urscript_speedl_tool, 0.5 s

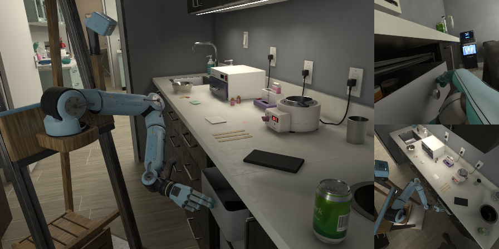R 42 615 929, 87 50 -3, 22 -43 -87, 91, tips 15 -6 125, 23 100 125, 6 99 125, -10 40 66, -22 39 60. Camera 1306, -2 32 95, 100 5 0

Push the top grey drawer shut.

speedl(in_tool([0.057, 0.000, 0.088, 0.00, 0.00, 0.00]), a=5)
rq_move(19)
set_thumb([0.000, 0.000, 0.000])
set_index([0.001, -0.002, 0.002])
set_middle([0.000, 0.000, 0.000])
set_ring([0.000, 0.000, 0.000])
set_little([0.000, 0.000, 0.000])
